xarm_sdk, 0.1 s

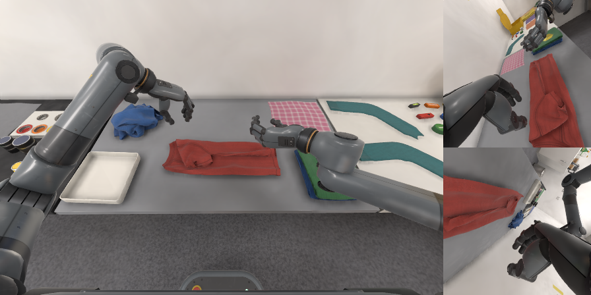R 541 -139 953, 97 13 -20, -17 96 -20, 32, tips 17 23 123, 26 71 125, 6 71 125, -15 71 121. L 566 137 955, 1 0 -100, -43 90 0, 32, tips 17 -23 124, 26 -71 125, 6 -71 125, -15 -72 121. Base. Head 0 50. Camera 127 0 1333, 64 0 -77, 0 -100 0
right.set_servo_cartesian([540.8, -138.9, 952.6, -134.9, 73.3, -126.0])
right.set_gripper_position(279)
right.move_thumb(16.5, 22.9, 123.4)
right.move_index(25.7, 70.7, 124.8)
right.move_middle(5.6, 71.1, 124.6)
right.move_ring(-14.7, 71.1, 120.9)
left.set_servo_cartesian([566.3, 137.4, 955.5, -179.9, 0.3, -154.7])
left.set_gripper_position(284)
left.move_thumb(16.6, -22.6, 123.7)
left.move_index(25.7, -70.9, 124.6)
left.move_middle(5.6, -71.3, 124.5)
left.move_ring(-14.8, -71.6, 121.2)
base.move(0.0, 0.0, 0.0)
head.move(0.0, 50.0)

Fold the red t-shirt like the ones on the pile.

right.set_servo_cartesian([574.2, -185.2, 936.7, -163.6, 66.4, -167.6])
right.set_gripper_position(277)
right.move_thumb(16.6, 22.7, 123.4)
right.move_index(25.2, 70.8, 124.8)
right.move_middle(5.6, 70.7, 124.5)
right.move_ring(-14.3, 71.1, 120.9)
left.set_servo_cartesian([566.3, 137.5, 955.6, -179.9, 0.3, -154.6])
left.move_thumb(16.7, -22.3, 123.8)
left.move_index(25.3, -70.6, 124.6)
left.move_ring(-14.3, -71.6, 121.2)
